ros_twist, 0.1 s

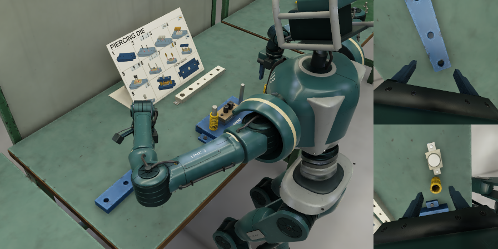R 298 -292 920, 0 0 -100, -100 1 0, 64. L 392 338 904, 4 5 -100, 86 -51 0, 92. Base. Camera -256 884 1834, 47 -56 -68, -76 -65 0

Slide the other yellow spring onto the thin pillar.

right_twist: {linear: {x: 0.000, y: 0.000, z: 0.000}, angular: {x: 0.00, y: 0.00, z: 0.00}}
right_gripper: {position: 0.064}
left_twist: {linear: {x: 0.026, y: 0.160, z: -0.030}, angular: {x: -0.14, y: 0.02, z: 1.40}}
left_gripper: {position: 0.092}
cmd_vel: {linear: {x: 0.000, y: 0.000}, angular: {z: 0.00}}
